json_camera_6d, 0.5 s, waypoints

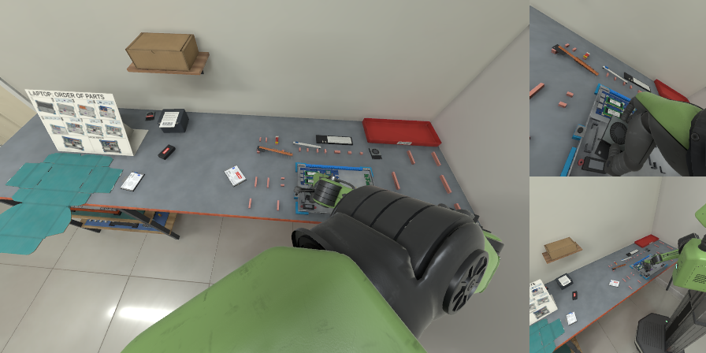R 195 62 730, -1 54 84, 33 -80 51, 28, tips 16 18 107, 16 78 108, 6 45 63, -10 42 56. Base. Camera 732, 0 -52 -86
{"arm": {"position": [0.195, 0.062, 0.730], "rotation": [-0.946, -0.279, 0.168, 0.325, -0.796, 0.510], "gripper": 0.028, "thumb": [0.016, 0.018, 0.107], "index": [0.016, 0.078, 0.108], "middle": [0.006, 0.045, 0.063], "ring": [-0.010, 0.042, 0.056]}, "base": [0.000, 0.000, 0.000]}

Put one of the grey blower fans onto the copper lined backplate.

{"arm": {"position": [0.192, 0.062, 0.731], "rotation": [-0.946, -0.279, 0.168, 0.325, -0.796, 0.511], "gripper": 0.013, "thumb": [0.016, 0.023, 0.105], "index": [0.017, 0.072, 0.106], "middle": [0.006, 0.045, 0.063], "ring": [-0.010, 0.042, 0.056]}, "base": [0.000, 0.000, -0.113]}
